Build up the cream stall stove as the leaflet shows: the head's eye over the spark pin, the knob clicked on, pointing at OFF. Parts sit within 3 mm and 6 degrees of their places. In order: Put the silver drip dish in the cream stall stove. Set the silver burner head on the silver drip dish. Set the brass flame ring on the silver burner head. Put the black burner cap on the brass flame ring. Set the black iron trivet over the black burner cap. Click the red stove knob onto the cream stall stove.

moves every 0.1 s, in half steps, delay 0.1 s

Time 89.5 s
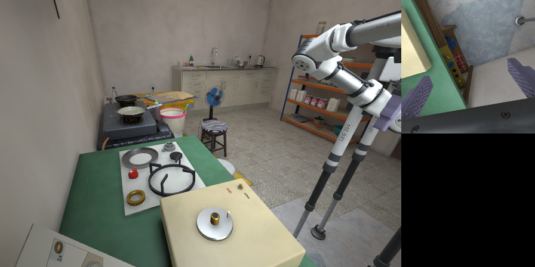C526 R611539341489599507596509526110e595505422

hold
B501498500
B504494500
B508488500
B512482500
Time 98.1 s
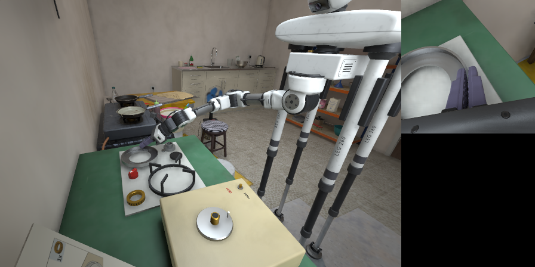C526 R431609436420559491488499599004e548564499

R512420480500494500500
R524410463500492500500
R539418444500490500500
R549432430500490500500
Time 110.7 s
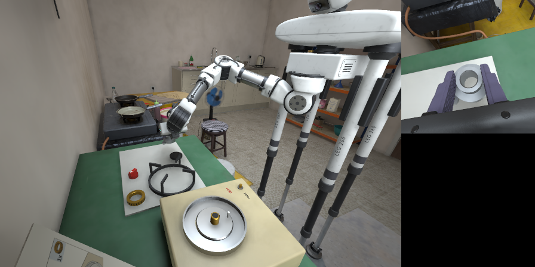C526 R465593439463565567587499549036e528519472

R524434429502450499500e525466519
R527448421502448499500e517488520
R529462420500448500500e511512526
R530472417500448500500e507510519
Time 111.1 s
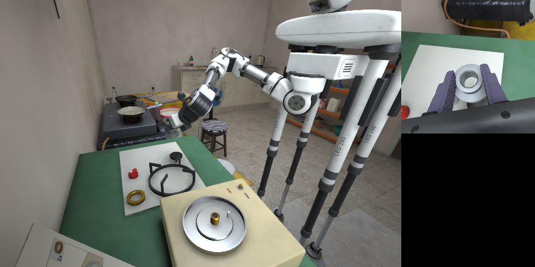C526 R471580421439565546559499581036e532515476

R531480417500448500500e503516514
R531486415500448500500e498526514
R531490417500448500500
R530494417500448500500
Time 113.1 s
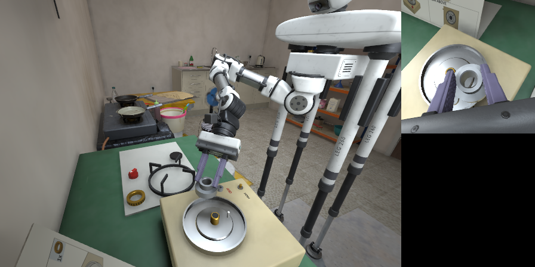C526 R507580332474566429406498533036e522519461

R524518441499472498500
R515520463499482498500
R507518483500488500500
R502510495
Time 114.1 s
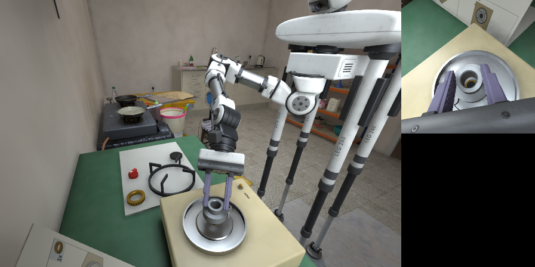C526 R511585323486566426401499517036e519521453

R502508499
R500508500
R500510500
R500512500
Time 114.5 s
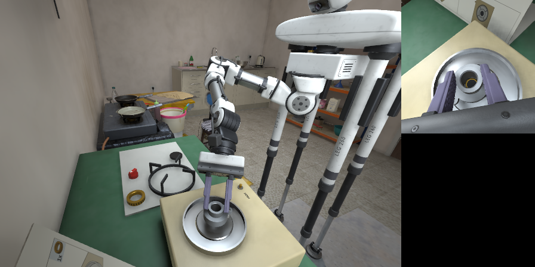C526 R511587323487565426401499517036e518523453

R500510500
R500510500
R501510502
R498510501
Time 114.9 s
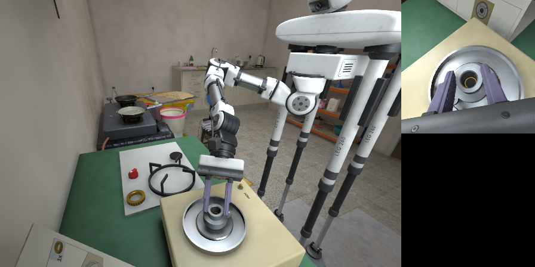C526 R511590323487565426401499517036e518525453

R498510501
R500508500
R500508500
hold
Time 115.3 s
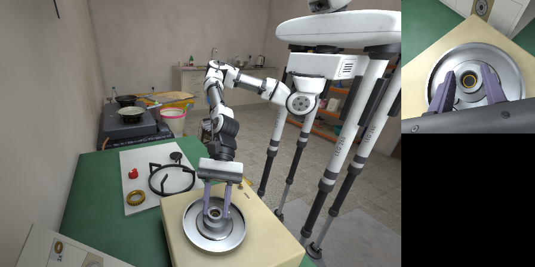C526 R511591323487565425401499517036e517527453

hold
R500500500500500500500
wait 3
R500500500500500500511
hold
hold
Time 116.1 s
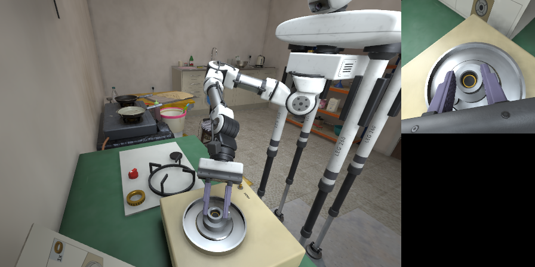C526 R511591323486565425401499517036e517527453

hold
hold
hold
R500494500
R500484500
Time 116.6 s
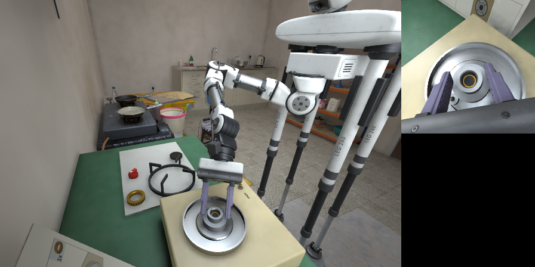C526 R511591323487565425401499517047e517526453

R494470505494500501500
R485462510487500502531
R469468523475502504500
R455476530462502506500
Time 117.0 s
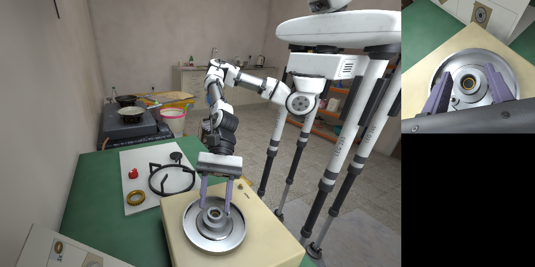C526 R509585324486560421401499517049e519528460

R441486539457502508500
R433490545461502507500
R424494550478502505500
R416498552498504501500
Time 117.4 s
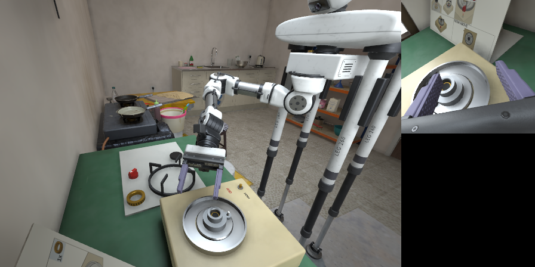C526 R496582333482536408402500519078e524539474

R414500551510504497500
R417500549516504496500e519332427
R417502549522504495500e522366419
R417506549526504494500e516410427
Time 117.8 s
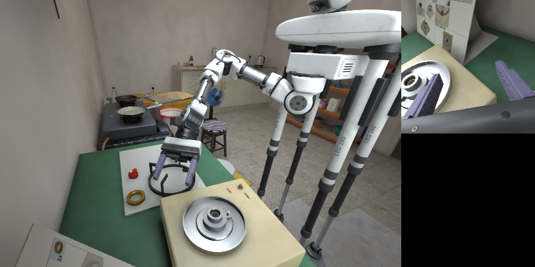C526 R478582344480543412402499521078e527507461

R415516550528504493500e506454445
R415528553528504493500e492488459
R420546550526504494500e482512464
R431560542522504495500e475530472
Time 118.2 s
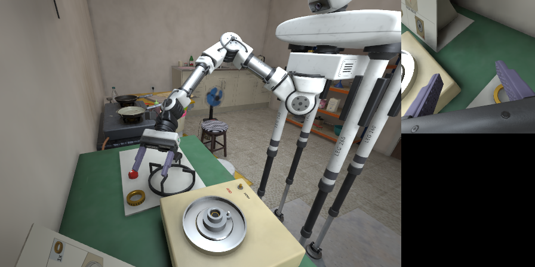C526 R458587356481561423403500524078e526502451

R450566530518504495500e472542485
R471562517512504496500e476544497
R487550509e483538502
R495536503503502501500e490526503
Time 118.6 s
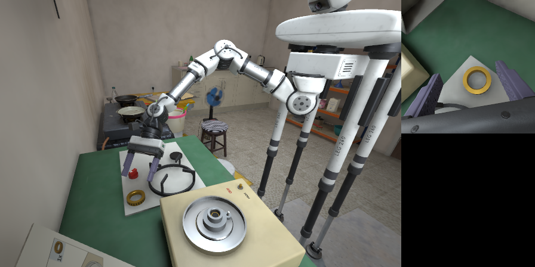C526 R451599360481568429403500526078e521511449

R498520501e495516503
R500508500
hold
hold
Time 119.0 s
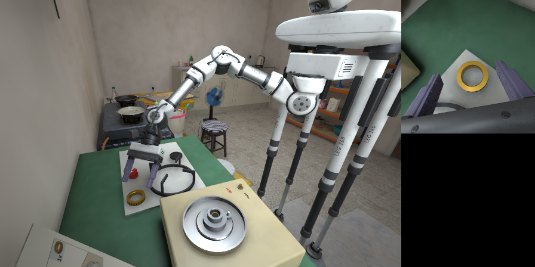C526 R451603360480569430404499526078e521513450

R497508495
R496518488
R494530483e485536497
R493538481e484544499
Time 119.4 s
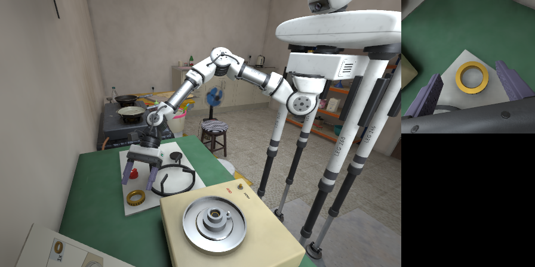C526 R450606358481569430403499526078e519517449

R494536488e487540500
R498530492
R498524496
R499518498
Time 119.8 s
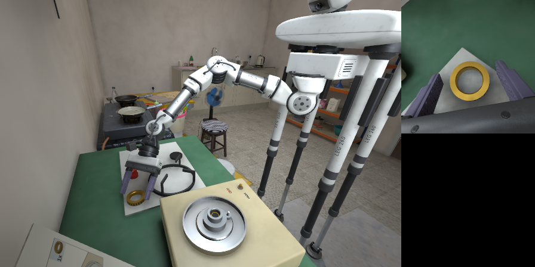C526 R449613356481569430403499526078e517524449

hold
hold
R500500500500500500460
R500500500500500500460
R500500500500500500460
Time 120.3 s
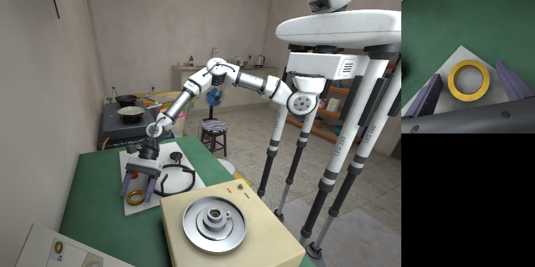C526 R449614356481569430404499526071e516525449

R500500500500500500460
R500500500500500500460
R500500500500500500490
R500500500500500500490
R500500500500500500490
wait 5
R500490500
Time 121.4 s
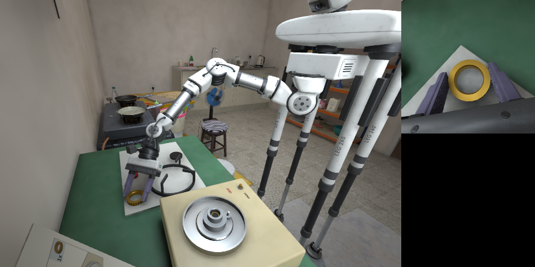C526 R449614356481569430404499526057e516525449

R500476500
R502452499500502500500
R506432499500504500500e516454510
R518414491500508500500e526440516
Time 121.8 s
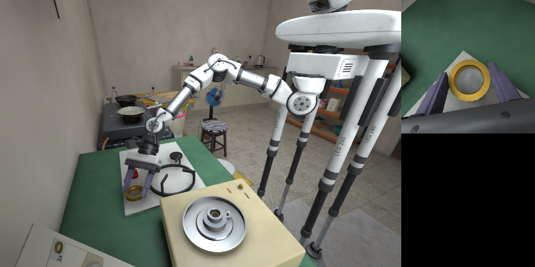C526 R450603356479569431404499529057e519518449

R532404484500510500500e531432513
R553410471500510500500e537426506
R567426464500508500500e537428497
R567452464502508499500e527450500
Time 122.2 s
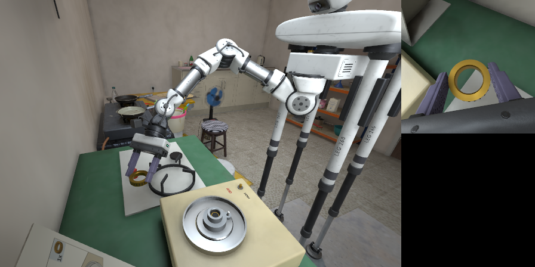C526 R460587350474569432406499535057e526503451

R559472470502508499500e515478508
R553482473500508500500e507494514
R553488473500508500500e505498509
R554492470500508500500e503500505
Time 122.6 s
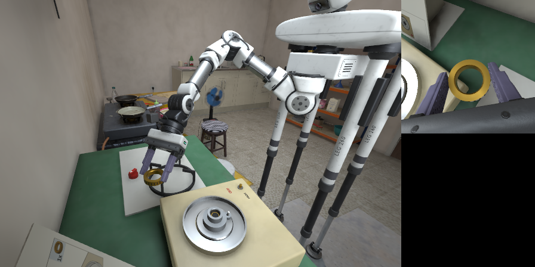C526 R472582344471569434408499539057e529499452

R555494467500506500500e500502500
R560496467498506501500e496504497
R574500460500508500500e484528504
R586502454500510500500e466564508
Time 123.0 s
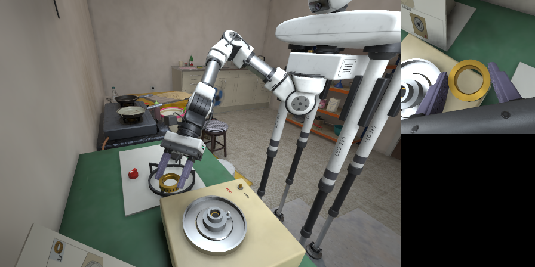C526 R488582335468569435410499544057e527501452

R591504449498512501500e453594504
R591506449498510501500e450606490
R578510456498508501500e459592472
R560514467e475558464
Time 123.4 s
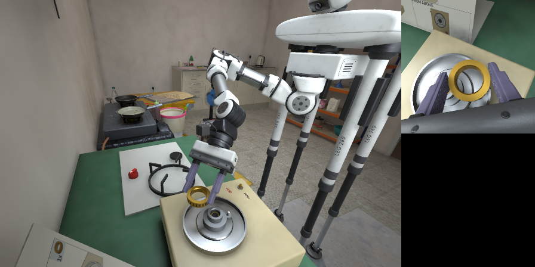C526 R504583326463569437413500550057e518521450

R539518480500504500500e485526471
R521518489
R509510495
hold
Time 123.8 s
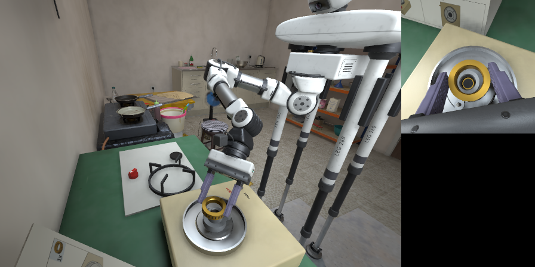C526 R510587323462569438414500552057e516525446

hold
hold
R501500497
R503502496
R504506495
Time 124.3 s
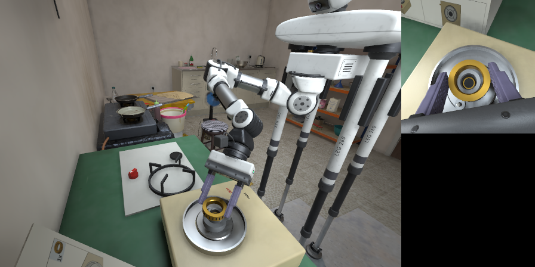C526 R510587323462569438414500551057e516525445

R503508496
R501510497
R500510500
R501510502
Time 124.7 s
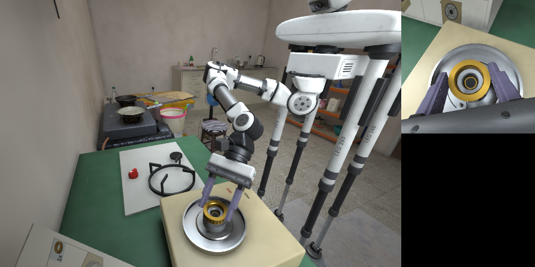C526 R511589322463569438414500551057e515527445

R500510500
R500510500
R500508500
R501506502
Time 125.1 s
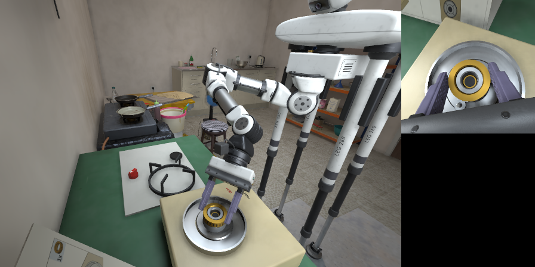C526 R511591322462569438414500551057e515529444

hold
hold
R500500500
hold
hold
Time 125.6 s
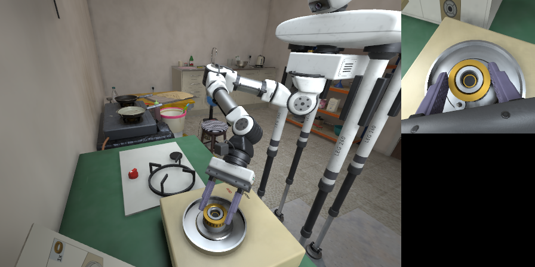C526 R511591322463569438414500551057e515529445

hold
R500500500500500500514
hold
hold
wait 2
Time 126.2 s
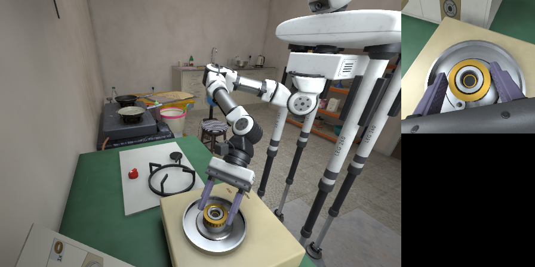C526 R511591322463569438414500551071e515529445

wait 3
R500492500
R499482503
R497468511498504501500
R492458524498508501507
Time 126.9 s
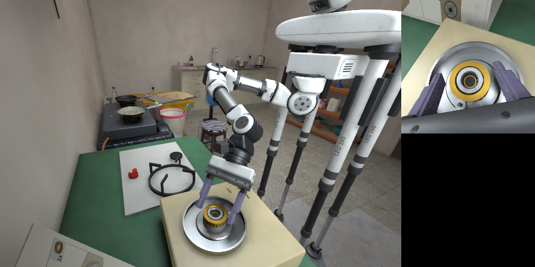C526 R511589323462569438414500552071e515527446

R481464555498510501500e521470554
R470474583498514501500e529474579
R465484599498516501500e537484589
R464490601498518501500e540492592
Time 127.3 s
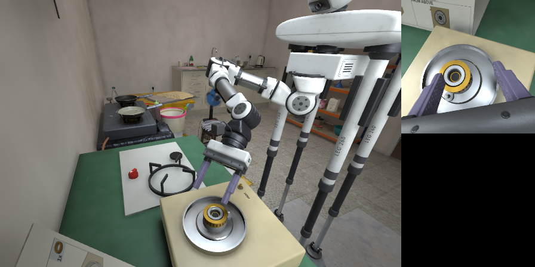C526 R506582336456567440419500559077e521522461

R465494603498520501500e545496589
R463496604499520503500e550498585
R463498604499520503500e554500585
R463500604498520501500e560502582
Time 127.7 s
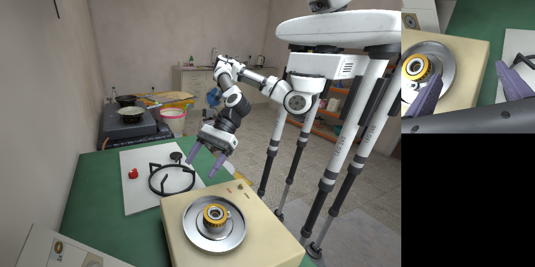C526 R497580361446566447430500571078e532521480

R463500604498522501500e562502574
R463500604499522503500e564504568
R465504603499522503500e566506563
R463508604498522501500e567510560
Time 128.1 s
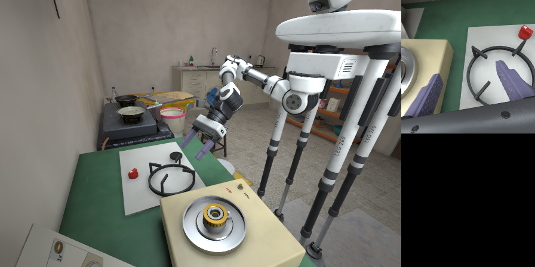C526 R490580383438564456442500581078e545522495

R463512604498522501500e565512552
R464516601499520503500e562514547
R466526600499520503500e559520542
R467534598499520503500
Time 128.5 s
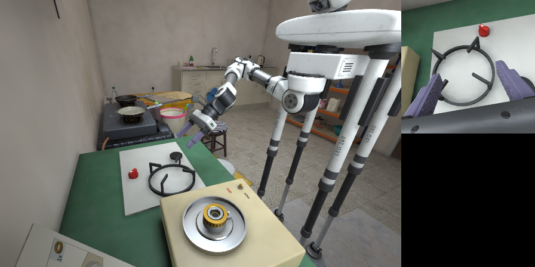C526 R483583402432563464453500588078e559526505

R469548588499518503500
R474558572501516502500
R483560549501512502500
R491552527500510500500e504550507
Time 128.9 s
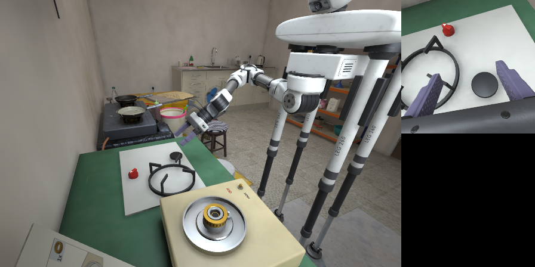C526 R477595420426562473465500594078e566537511

R497540513500508500500e500538504
R498526505e498526501
R498514501e498512501
Re497504499
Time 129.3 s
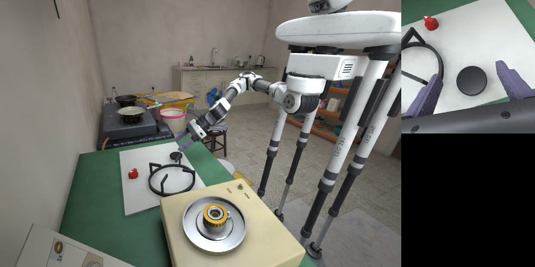C526 R476601422425562475468500595078e566543511

hold
hold
R497508499
R494518496
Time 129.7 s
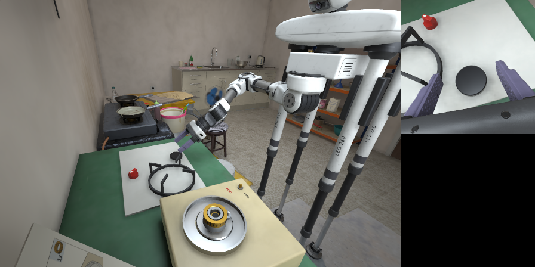C526 R476602422425562475468500595078e565544511

R488530495e487522496
R485536492
R487534493
R494528496
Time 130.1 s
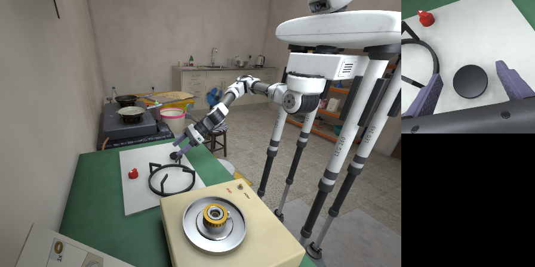C526 R473609420425562475468500595078e562550510

R497522499
R500516500
R500508500
R500504500
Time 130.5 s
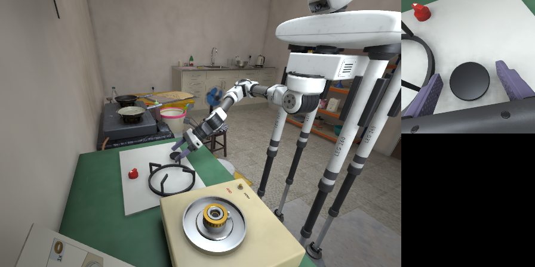C526 R473613420425562475468500595078e562553510

hold
R500500500500500500460
R500500500500500500460
R500500500500500500460
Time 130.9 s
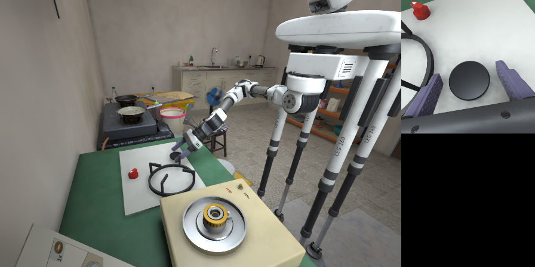C526 R473613420425562475468500595072e562554510

hold
R500500500500500500460
R500500500500500500490
R500500500500500500490
R500500500500500500490
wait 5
R502490499e497486499
